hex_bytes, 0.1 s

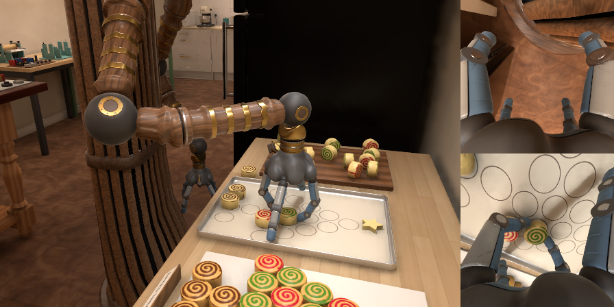R 151 533 892, 0 100 0, 91 0 -42, 45, tips 0 -32 179, 140 0 163, 0 33 179, -136 0 166. L -150 918 1645, -1 100 0, -63 0 -77, 195, tips 0 110 179, 110 0 179, 0 -110 179, -110 0 179. Base. Camera 1442, 0 38 93, 100 0 0

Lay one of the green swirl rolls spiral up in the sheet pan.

8177F47FF800800800D82800800800800800800800800800800800800800800800800800800000800800800800800800800800800800800800800800800
